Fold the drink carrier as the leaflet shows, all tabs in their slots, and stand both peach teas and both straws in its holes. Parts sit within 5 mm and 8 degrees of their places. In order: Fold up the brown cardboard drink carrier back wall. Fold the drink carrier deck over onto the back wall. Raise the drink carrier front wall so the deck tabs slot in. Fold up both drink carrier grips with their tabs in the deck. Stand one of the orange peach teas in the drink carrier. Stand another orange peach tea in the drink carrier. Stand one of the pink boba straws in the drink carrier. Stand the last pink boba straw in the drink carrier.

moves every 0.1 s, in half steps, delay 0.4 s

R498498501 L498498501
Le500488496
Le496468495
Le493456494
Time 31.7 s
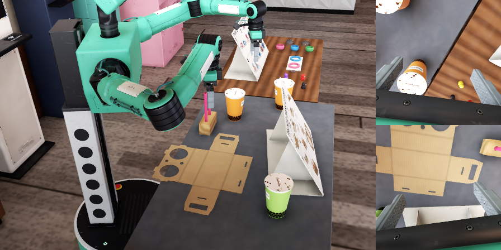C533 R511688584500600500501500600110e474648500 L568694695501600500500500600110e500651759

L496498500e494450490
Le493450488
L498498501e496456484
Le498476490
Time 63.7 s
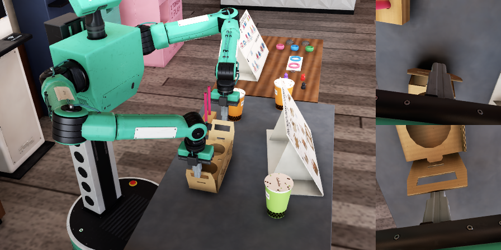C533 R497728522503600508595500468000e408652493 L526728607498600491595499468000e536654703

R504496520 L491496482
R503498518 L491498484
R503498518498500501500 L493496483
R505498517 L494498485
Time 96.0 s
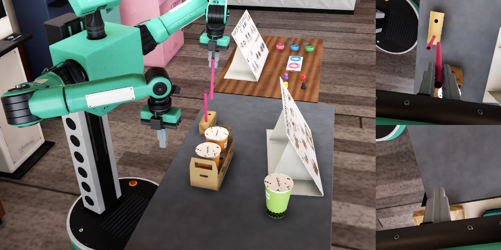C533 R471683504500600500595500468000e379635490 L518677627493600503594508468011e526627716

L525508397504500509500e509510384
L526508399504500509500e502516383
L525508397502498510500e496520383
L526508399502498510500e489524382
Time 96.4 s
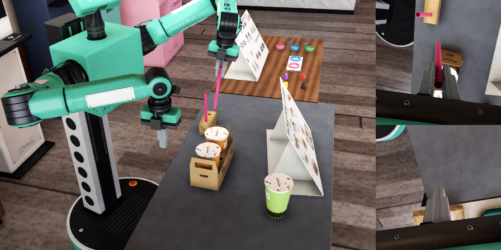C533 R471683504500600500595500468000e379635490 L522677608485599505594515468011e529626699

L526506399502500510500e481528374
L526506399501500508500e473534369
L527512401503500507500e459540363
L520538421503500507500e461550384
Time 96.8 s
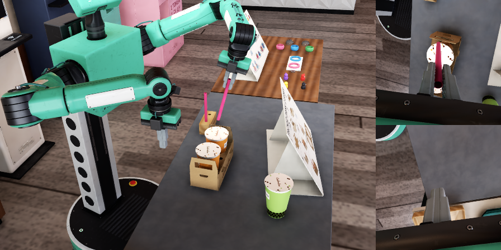C533 R471683504500600500595500468000e379635490 L528679585477597508592524469011e529628674

L512564445e473554418
L509574475
L506564498500500500500
L500540506
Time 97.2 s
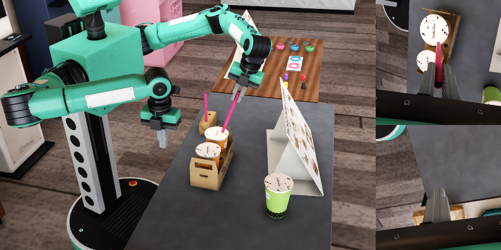C533 R471683504500600500595500468000e379634490 L534681561469594511590533470011e521637642

hold
hold
hold
hold
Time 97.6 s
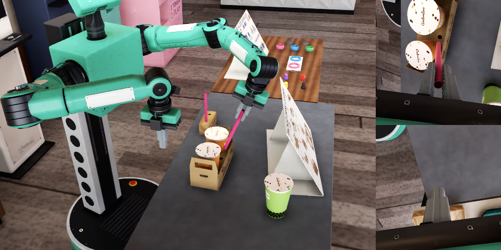C533 R471683504500600500595500468000e379634490 L535694555467594511589535470011e520644638

hold
L500498506
L500498506
hold
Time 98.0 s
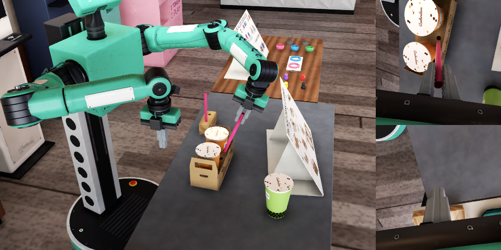C533 R471683504500600500595500468000e379635490 L535696555468594511589534470011e521645638

hold
L480522515
L467546524
L476546521e513512523
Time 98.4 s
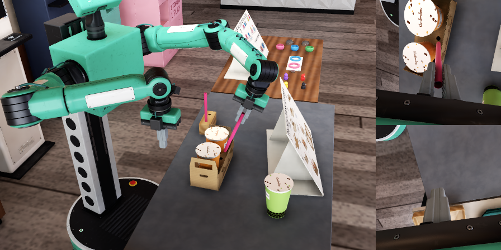C533 R471683504500600500595500468000e379635490 L535696556468594511589534470011e521645638

L493532509e503512501
L500518500
L502512499
L507506501
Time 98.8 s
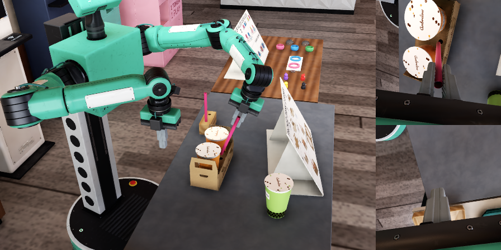C533 R471683504500600500595500468000e379635490 L531702558468594511589534470011e524646642

L512502502
L511500500
L509502501499500498500
L491504506496500491500
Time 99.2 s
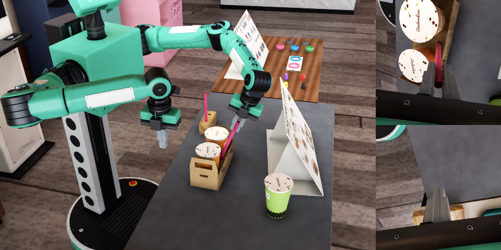C533 R471683504500600501595500468000e379635490 L532706558468594511589534470011e524648642

L475504512494500485500
L479502511495500487500
hold
hold
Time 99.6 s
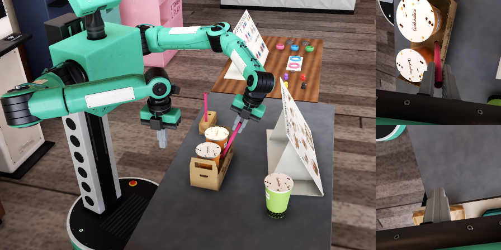C533 R471683504500600500595500468000e379634490 L532707558468594511589534470012e524649642

L499498503
L499498503499500498500
hold
L496500506498500496500
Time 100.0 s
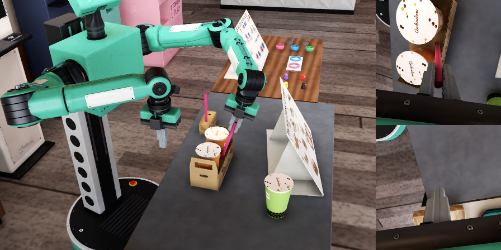C533 R471683504500600500595500468000e379634490 L530707559473596509591528469012e526646646

L477510512496500484500
L457520517491500473500e506468532
L454528519489500468500e504466531
L461532516491500471500e500478517
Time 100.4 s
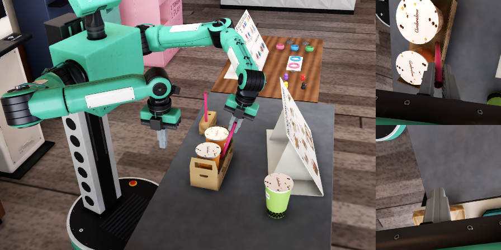C533 R471683504500600500595500468000e379634490 L529707559474596509591528469012e526646646

L474534511492500481500e500492504
L486530508495500489500e499500498
L495520504e500506496
L499512503
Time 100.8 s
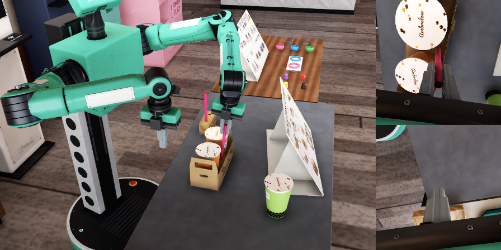C533 R471683504500600500595500468000e379634490 L522713561493600503594508468011e527641652

L499504503
L497504503500500500517
hold
hold
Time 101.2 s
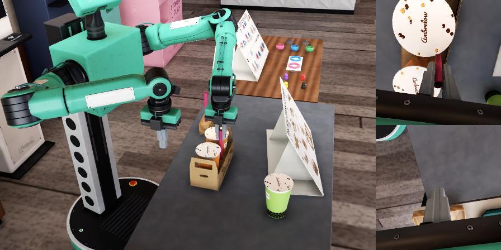C533 R471683504500600500595500468000e379635490 L519718562500600500595500468011e527639653

hold
L500492504
L500470504
L500446504500500500511
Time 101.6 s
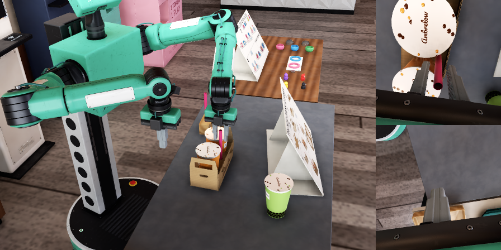C533 R471683504500600500595500468000e379634490 L519719562500600500595500468028e527640653

L498422512e493464514
L495412526e493456526
L491434558e505464554
L485464590e513474581
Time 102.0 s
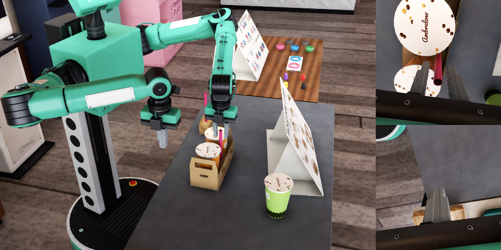C533 R471683504500600500595500468000e379634490 L519715562500600500595500468028e527639653

L483484606e516482593
L483488606e512486594
L482490604e508490594
L481490607e505494597
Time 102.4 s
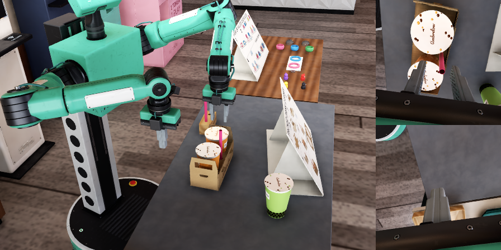C533 R471683504500600501595500468000e379635490 L517700573500600500595500468039e527629666

L481488607e501498599
L483488606e497502598
L483488606e492504603
L483490606501500502500e488510602
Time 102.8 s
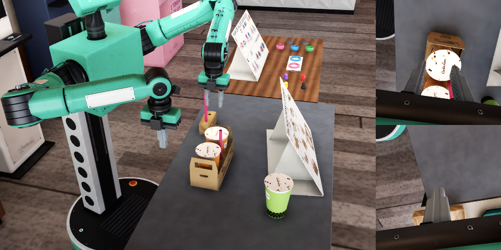C533 R471683504500600501595500468000e379635490 L514698596501600500595499468039e529626687

L481492607
L481500601
L487524568
L494542533
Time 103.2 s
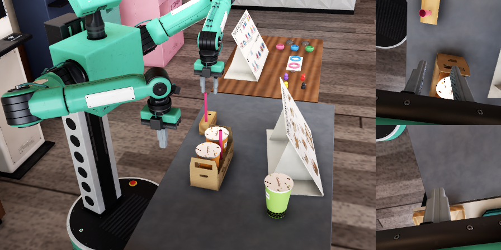C533 R471683504500600500595500468000e379635490 L511696615501600499595499468039e528626703

L497534510
hold
hold
hold
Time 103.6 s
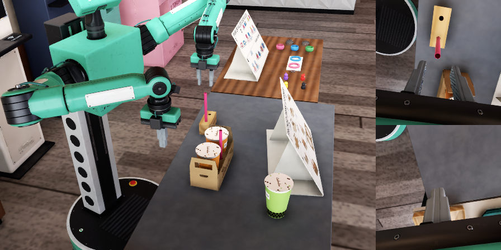C533 R471682504500600500595500468000e379635490 L508699632500600499595500468039e525631723

hold
hold
hold
L499500498
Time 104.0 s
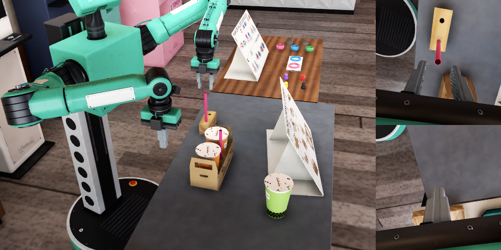C533 R471683504500600500595500468000e379635490 L508702633500600500595500468039e526633724

hold
L497498499
hold
hold
L499514503e501500497
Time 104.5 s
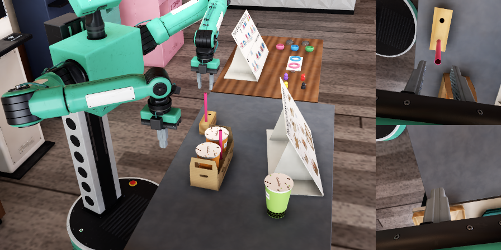C533 R471683504500600500595500468000e379635490 L508702633500600500595500468039e526633723

L500532504
L499546503
L499552503
L499548503
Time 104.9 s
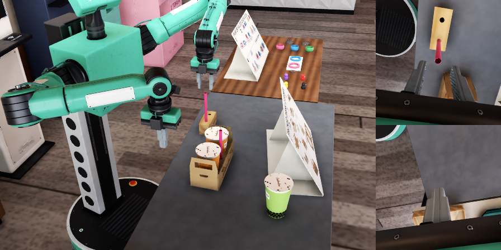C533 R471683504500600500595500468000e379635490 L508702632500600500595500468039e526633723

L498540505
L497526503
L498514501
hold
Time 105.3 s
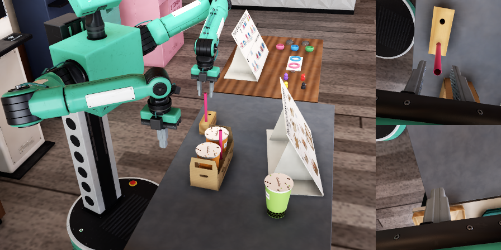C533 R471683504500600500595500468000e379635490 L508712633500600500595500468039e527636722

hold
L499498503500500500470
hold
hold
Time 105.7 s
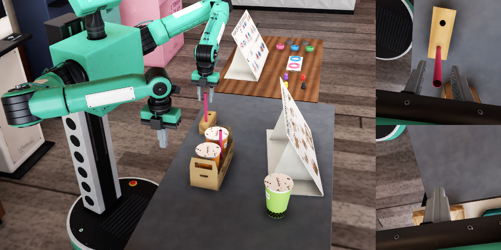C533 R471683504500600500595500468000e379635490 L508718633500600500595500468039e529639721

L498500501
hold
L498500501500500500497
hold
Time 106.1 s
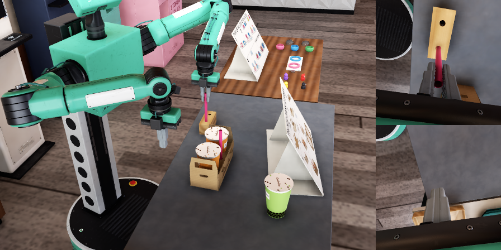C533 R471683504500600500595500468000e379635490 L508718633500600500595500468012e529639721

hold
L498474501e494484502
L498444501e489472509
L497416499e485466510
L496400495499500498500e483462507
L493400483498500496500e485454491
L488406466498500494500e489450468
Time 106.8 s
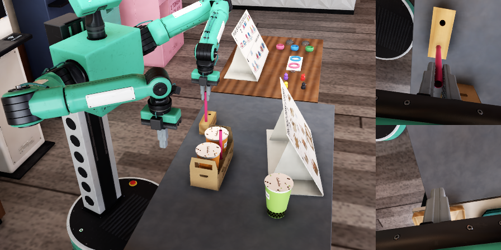C533 R472683504500600500595500468000e379635490 L508714633500600500595500468011e528638721

L480422441499500492500e495444439
L472442421497500488500e498444415
L469464409496500484500e498448399
L468482405494500485500e493454393
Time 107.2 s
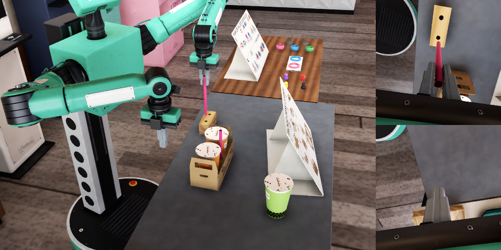C533 R471683504500600500595500468000e379634490 L507692629502600499595497468011e524626721

L467490403494500485500e489460388
L465494402494500485500e484466386
L466494401494500485500e478470388
L466494401493500483500e473476390
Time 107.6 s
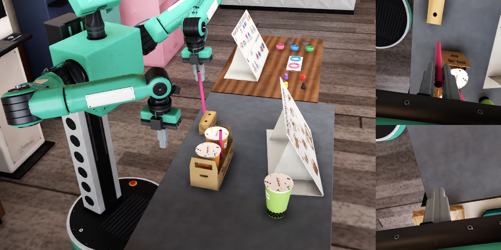C533 R471683504500600500595500468000e379635490 L501683610512599496594487468011e523615700

L467494403493500483500e465480393
L467500408494502485500e463486398
L474526426493502488500e473500412
L482554449494500491500e486516428
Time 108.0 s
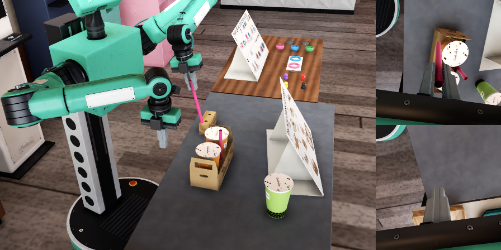C533 R471683504500600500595500468000e379634490 L494682591522597493592477469011e519609682

L493568477e499526449
L498560496e508526471
L500536504
L500512504
